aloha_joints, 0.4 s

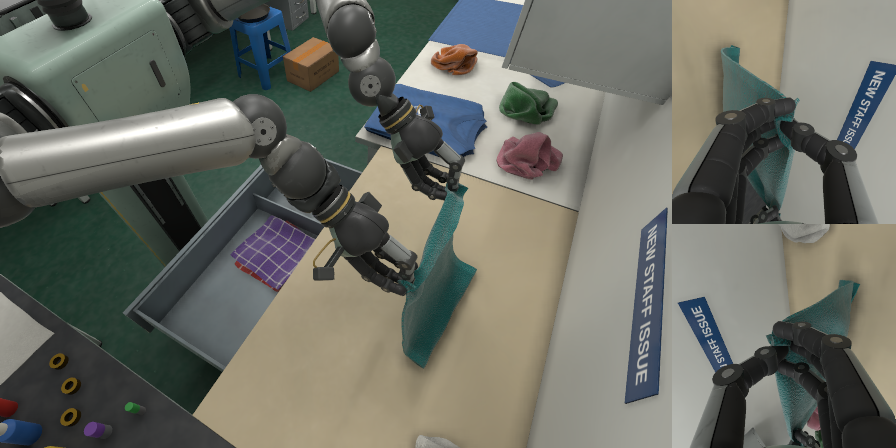R joints 115 19 -111 82 -58 -16 -26, 778 -89 1090, 73 2 -68, -68 5 -73, 1, tips 0 -4 143, 23 -1 143, 0 14 148, -23 -2 142. L joints 116 24 -112 84 -56 -15 -29, 777 122 1089, 72 -2 -69, 69 4 72, 1, tips 0 5 142, 23 2 142, 0 -14 147, -23 -4 144. Torso joints 693. Base. Camera 832 -357 1592, -32 49 -81, 87 49 -4
[2.024, 0.411, -1.959, 1.458, -0.984, -0.254, -0.505, 0.01, 0.000, 0.005, 0.142, 0.023, 0.002, 0.142, 0.000, -0.014, 0.147, -0.023, -0.004, 0.144, 2.009, 0.339, -1.939, 1.426, -1.004, -0.280, -0.457, 0.01, 0.000, -0.004, 0.143, 0.023, -0.001, 0.143, 0.000, 0.014, 0.148, -0.023, -0.002, 0.142, 0.693, 0.000, 0.000, 0.000]

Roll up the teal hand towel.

[2.023, 0.417, -1.962, 1.490, -1.014, -0.222, -0.476, 0.00, 0.000, -0.012, 0.133, 0.023, 0.003, 0.141, 0.000, 0.003, 0.141, -0.023, 0.002, 0.141, 2.013, 0.348, -1.953, 1.471, -1.018, -0.251, -0.422, 0.00, 0.000, 0.013, 0.132, 0.023, -0.004, 0.141, 0.000, -0.006, 0.141, -0.023, -0.003, 0.141, 0.692, 0.000, 0.000, 0.000]
